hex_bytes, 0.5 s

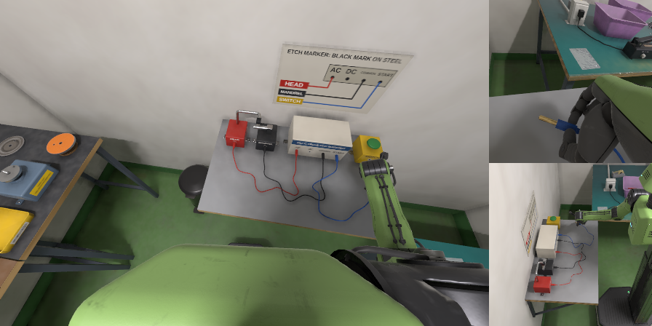R 518 720 253, 12 96 27, 70 11 -71, 1, tips 18 34 106, 19 56 108, 6 45 63, -10 43 56. Base. Camera 763, 0 87 49, 100 0 0

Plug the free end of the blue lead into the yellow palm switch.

AC66A591F96F76F3D7FFF800800800800800800800800800800800800800800800
